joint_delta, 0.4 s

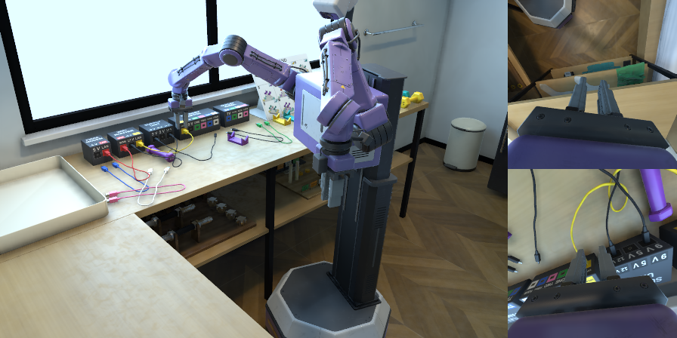R joints 124 8 -47 81 57 -65 42, 480 -570 96, 1 -5 -100, 99 10 0, 26. L joints 160 -14 -57 114 49 -81 -42, 330 486 277, 0 0 -100, 0 100 0, 24. Torso joints 682. Base. Camera 803 1269 801, -30 -84 -45, -94 34 0

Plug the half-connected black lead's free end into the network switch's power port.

R559508424664522564457500 L499500501502500503498500 T501 B500500500
